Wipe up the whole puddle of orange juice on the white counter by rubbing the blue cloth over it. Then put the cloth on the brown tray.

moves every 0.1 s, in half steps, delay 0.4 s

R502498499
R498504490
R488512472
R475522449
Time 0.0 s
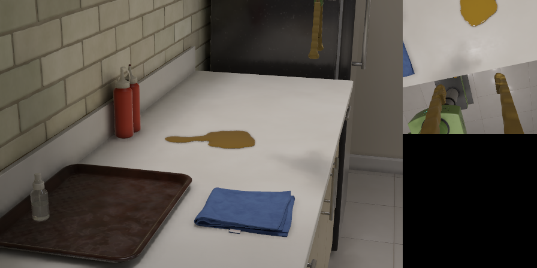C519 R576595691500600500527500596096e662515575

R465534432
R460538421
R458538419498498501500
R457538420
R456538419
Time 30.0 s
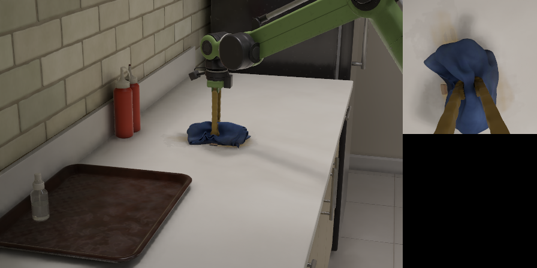C519 R513663732499600499524501597013e605544636

R551508552
R545508540
R544508528
R536508506
R523508484
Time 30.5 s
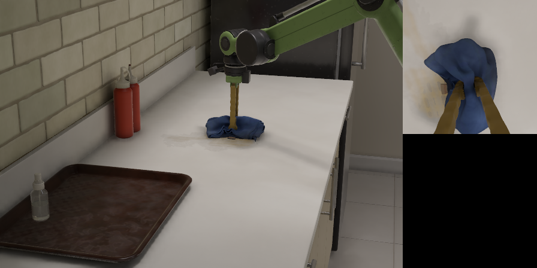C519 R527663747499600499524501597013e610546642

R503506469
R481506462
R462506453
R451506447
R444506441
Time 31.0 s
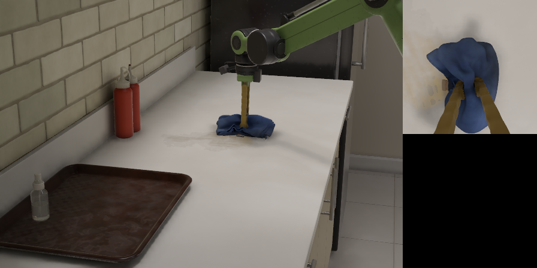C519 R534663749499600501524500597013e614544643

R440506439
R440506439
R443506440
R444506437
R446506433
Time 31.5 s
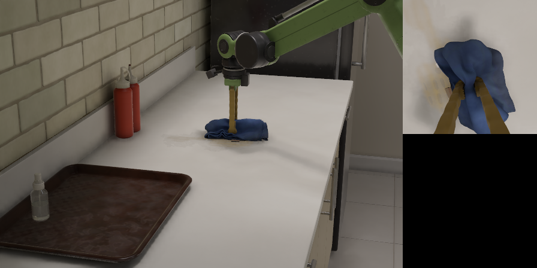C519 R523663736501600501524499597013e610542637

R454506427
R462506421
R469506417
R474506418
R482506439
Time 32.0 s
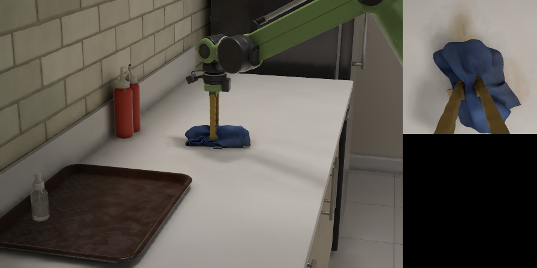C519 R509663719501600501524499597013e605541631

R492506471
hold
hold
hold
R501480494
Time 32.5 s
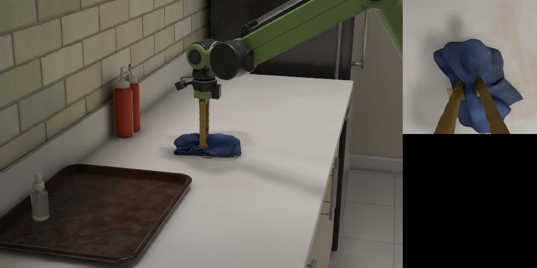C519 R502663702500600501524499597013e605537622

R499456488
R498428480
R498408472
R497402458
R496408445
